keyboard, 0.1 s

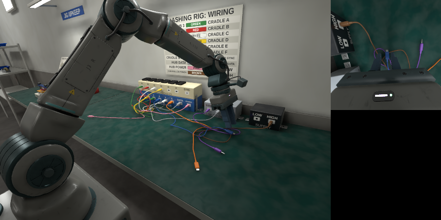R 219 333 583, 24 94 -24, -72 0 -70, 26. Base. Camera 382, -4 40 92, 100 9 0

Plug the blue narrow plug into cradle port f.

> a1 f2 e1 j1 x3
